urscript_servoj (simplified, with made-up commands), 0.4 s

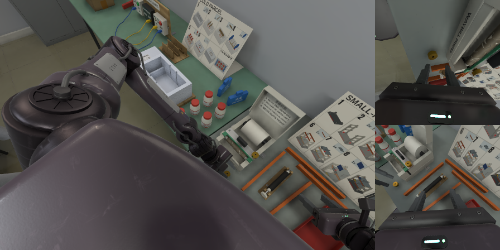R joints 74 83 -117 124 -12 -14 -111, 417 -219 174, 49 42 -76, 64 -77 0, 61. L joints 60 47 -121 108 -2 -16 22, 348 36 61, 23 -60 -77, 93 -9 35, 38. Torso joints 873. Base. Camera 103 43 767, 36 33 -87, 67 -75 0
right: servoj([1.2839, 1.4475, -2.0361, 2.1630, -0.2036, -0.2437, -1.9333])
right: rq_move(113)
left: servoj([1.0540, 0.8141, -2.1150, 1.8820, -0.0408, -0.2723, 0.3895])
left: rq_move(166)
set_torso([0.873])
set_base([0.000, 0.000, 0.0000])

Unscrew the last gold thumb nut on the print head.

right: servoj([1.2821, 1.4448, -2.0371, 2.1586, -0.2006, -0.2419, -1.9339])
left: servoj([1.3063, 0.7883, -2.1731, 2.0158, -0.2369, -0.3354, -0.2849])
set_torso([0.874])
set_base([0.000, 0.000, -0.0001])
